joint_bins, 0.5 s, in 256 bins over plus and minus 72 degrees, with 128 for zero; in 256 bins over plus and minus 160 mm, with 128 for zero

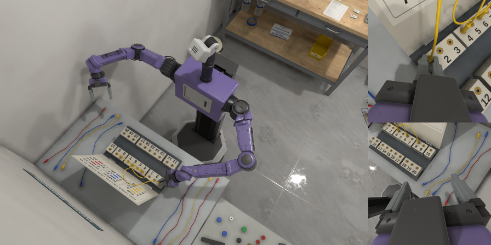R joints 150 109 57 103 -38 -104 -10, 444 -470 1116, 48 49 -73, 72 -69 1, 94. L joints 87 45 72 98 -97 -31 21, 602 91 909, 48 -51 -71, -74 -68 -1, 12. Torso joints 773. Base. Camera 829 405 2477, -36 -25 -90, -59 81 1

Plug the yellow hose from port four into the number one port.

128 129 129 129 128 127 129 255 130 131 129 132 125 129 131 1 128 128 128 128
